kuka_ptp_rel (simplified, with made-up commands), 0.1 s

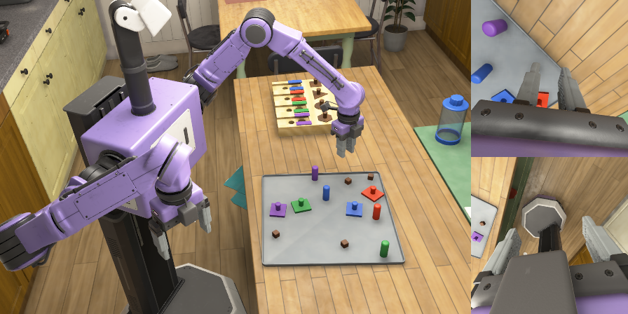R joints 160 70 55 112 0 -145 123, 375 -330 340, 0 0 -100, -41 -91 0, 94. L joints 143 10 -11 95 12 -55 -29, 520 368 100, 0 1 -100, 50 87 0, 29. Torso joints 709. Base. Camera 824 -863 1082, -39 68 -62, 89 45 -8

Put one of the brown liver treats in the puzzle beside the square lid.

L: PTP_REL {A1 -1.10, A2 -0.58, A3 0.52, A4 -0.79, A5 0.36, A6 0.32, A7 1.09}
